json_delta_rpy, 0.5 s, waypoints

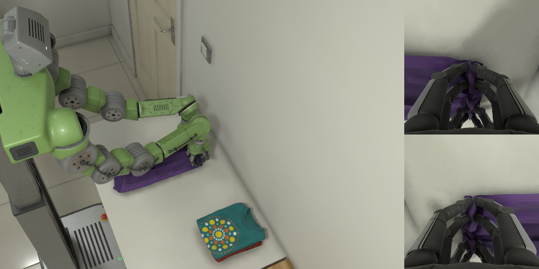R 586 -62 18, 0 0 -100, -100 0 0, 1, tips 19 -5 147, 18 12 147, -18 9 146, -18 -9 147. L 585 49 19, 0 0 -100, 100 0 0, 0, tips 18 5 147, 18 -10 147, -18 -8 146, -18 10 147. Base. Camera 62 -1042 1658, 29 53 -79, 90 -43 5

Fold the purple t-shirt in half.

{"right": {"position": {"x": -3.2, "y": -0.3, "z": 7.9}, "rotation": {"roll": 0.0, "pitch": -0.4, "yaw": 0.0}, "grip": 0.00, "thumb": {"thumb_x": 0.0, "thumb_y": 30.4, "thumb_z": -20.6}, "index": {"index_x": 0.0, "index_y": -41.8, "index_z": -28.7}, "middle": {"middle_x": 0.0, "middle_y": -39.8, "middle_z": -28.4}, "ring": {"ring_x": 0.0, "ring_y": 41.3, "ring_z": -30.4}}, "left": {"position": {"x": -3.2, "y": 0.2, "z": 7.4}, "rotation": {"roll": 0.0, "pitch": -0.3, "yaw": 0.0}, "thumb": {"thumb_x": 0.0, "thumb_y": -31.5, "thumb_z": -21.6}, "index": {"index_x": 0.0, "index_y": 43.8, "index_z": -31.7}, "middle": {"middle_x": 0.0, "middle_y": 39.8, "middle_z": -29.3}, "ring": {"ring_x": 0.0, "ring_y": -40.7, "ring_z": -29.7}}, "base": {"forward": 0.1, "left": 0.0, "turn_left": 0.0}}
